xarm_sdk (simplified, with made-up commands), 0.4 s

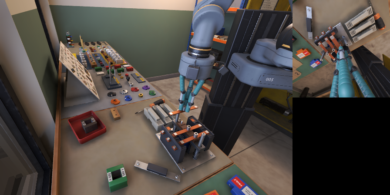R 251 -319 1026, 0 -2 -100, -70 -72 1, 12. Base. Camera 712 -408 1345, -83 -11 -54, -16 99 4
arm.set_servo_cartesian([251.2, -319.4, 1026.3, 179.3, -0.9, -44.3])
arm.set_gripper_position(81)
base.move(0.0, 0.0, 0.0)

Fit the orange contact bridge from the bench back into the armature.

arm.set_servo_cartesian([251.7, -317.4, 986.4, 179.4, -0.6, -44.2])
arm.set_gripper_position(0)
base.move(0.1, 0.1, 0.0)
